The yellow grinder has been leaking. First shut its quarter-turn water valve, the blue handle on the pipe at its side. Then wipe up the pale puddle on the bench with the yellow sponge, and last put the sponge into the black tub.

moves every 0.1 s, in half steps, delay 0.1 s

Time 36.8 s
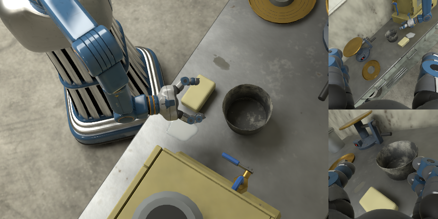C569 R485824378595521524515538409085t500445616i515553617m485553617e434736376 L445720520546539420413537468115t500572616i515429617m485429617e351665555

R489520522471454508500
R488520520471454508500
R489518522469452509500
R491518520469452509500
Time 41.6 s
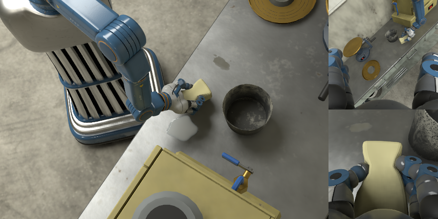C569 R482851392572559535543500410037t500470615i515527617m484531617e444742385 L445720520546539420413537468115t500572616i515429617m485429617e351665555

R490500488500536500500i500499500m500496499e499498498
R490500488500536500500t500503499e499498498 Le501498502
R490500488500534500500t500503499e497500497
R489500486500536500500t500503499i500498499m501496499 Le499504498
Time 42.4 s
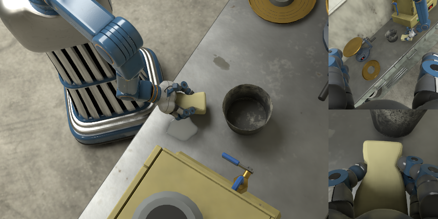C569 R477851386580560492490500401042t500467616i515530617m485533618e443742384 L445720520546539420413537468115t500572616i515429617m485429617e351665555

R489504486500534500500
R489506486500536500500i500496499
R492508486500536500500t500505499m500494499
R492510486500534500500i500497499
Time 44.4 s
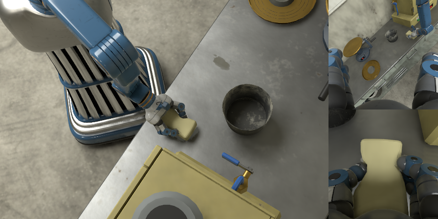C569 R466858369567560456445501416040t500467616i516529617m485531617e438750380 L445720520546539420413537468115t500572616i515429617m485429617e351665555

R492502458e491496492
R512502464
R530502476t500506499m499495499
R536502500i499497499
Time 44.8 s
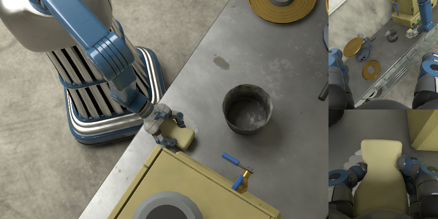C569 R468859362567560456445501416040t500468616i516529617m485531617e437749379 L445720520546539420413537468115t500572616i515429617m485429617e351665555

R533500522t500505499
R532502536500500500500t500504499i499498499m500496499
R528502541
R525502541t500503499i499498499m499496499
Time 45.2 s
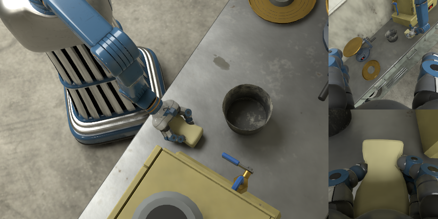C569 R474858368567559456445500417041t500468616i516530617m486533618e441749383 L445720520546539420413537468115t500572616i515429617m485429617e351665555

R527502540
R524502537t500504499m499494499
R519502531t500506498i499495498m499493498
R511502520t500507498i499494498m499492498
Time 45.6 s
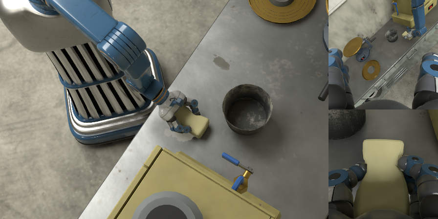C569 R479858375567559455444500417042t500467616i516530617m486534618e444750386 L445720520546539420413537468115t500572616i515429617m485429617e351665555

Rt500508498
Rm499492498
hold
R500498503t500506498
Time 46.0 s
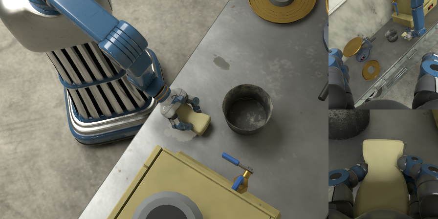C569 R480858376567559456445500417040t500469616i516530617m486533618e445750387 L445720520546539420413537468115t500572616i515429617m485429617e351665555

R501478502501498502500t500505498m499493498
R503454500501496502500t500504499i499496499
R506428501501494502500m500494498
R508412501501494502500t500504499
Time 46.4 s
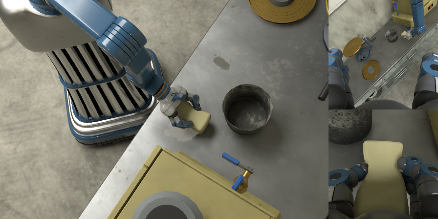C569 R480849376567561458447500415040t500468616i515529617m484532618e444740386 L445720520546539420413537468115t500572616i515429617m485429617e351665555

R514402502501492502500
R524400504503490503500i500497500m500495499e487394516
R549416507501490504500
R573436511501490504500i500497499
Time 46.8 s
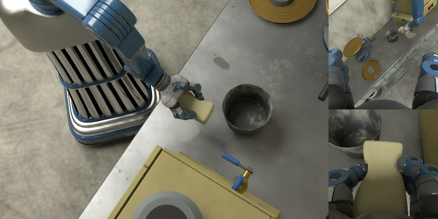C569 R486829377569562463452500412041t500468616i515530618m484533618e442718389 L445720520546539420413537468115t500572616i515429617m485429617e351665555

R594462514501492502500
R599486515501494502500t500504499
R594498514501494502500
R580502513501496502500
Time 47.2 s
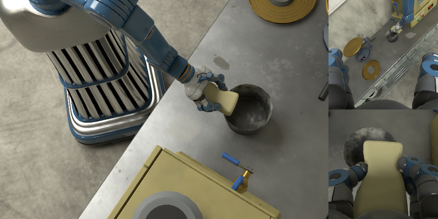C569 R507824380570564467457500410041t500467616i515530617m484533618e446715395 L445720520546539420413537468115t500572616i515429617m485429617e351665555

R557500511
R536500507500498500500
R518498503
hold
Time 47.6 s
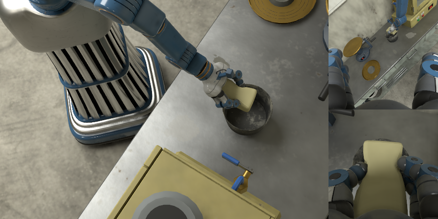C569 R517824382570564468459500409041t500467616i515530617m484533618e449718399 L445720520546539420413537468115t500572616i515429617m485429617e351665555

hold
R499500498
R502500499501500502500
R511506494503500507500
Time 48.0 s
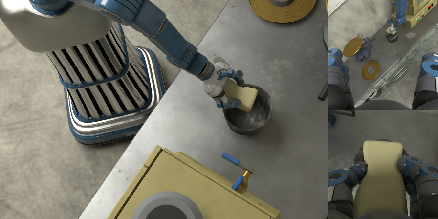C569 R517824382569565469459500409041t500467616i515530617m484533618e449718399 L445720520546539420413537468115t500572616i515429617m485429617e351665555

R521514488506500513500
R530522483509500521500
R539528481513500526500
R534540485512500524500
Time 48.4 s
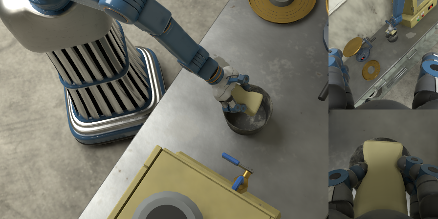C569 R523829378559576473459500409041t500467616i515530617m484533618e453721402 L445720520546539420413537468115t500572616i515429617m485429617e351665555

R525552490509500521500
R512558496506500513500
R502558499503500507500
R497552497
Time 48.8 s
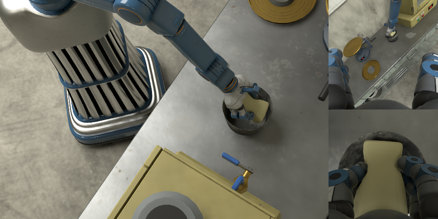C569 R527842377550584478459500409041t500467616i515530617m484533618e457733406 L445720520546539420413537468115t500572616i515429617m485429617e351665555

R499542498
R498536501
R498530501
R500516500
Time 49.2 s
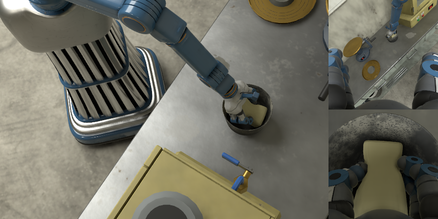C569 R527850377550584478459500409041t500467616i515530617m484533618e458742406 L445720520546539420413537468115t500572616i515429617m485429617e351665555

hold
hold
hold
hold
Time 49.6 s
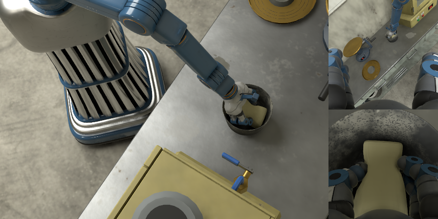C569 R527851377550584478459500409041t500467616i515530617m484533618e458742406 L445720520546539420413537468115t500572616i515429617m485429617e351665555

hold
Rt500500499i500501500m501499499
Rt500492500i500509500m501507500
Rt500487500i500515500m501512500
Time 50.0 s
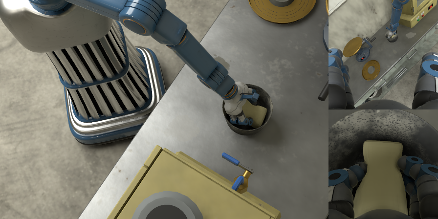C569 R527851377550584478459500409047t500464616i515532618m484535618e458742406 L445720520546539420413537468115t500572616i515429617m485429617e351665555

Rt500488500i500514500m501511500
Rt500490499i500512499m500509499
Rt500493499i500506500m500506499
Rt500498500i500502500m500503499
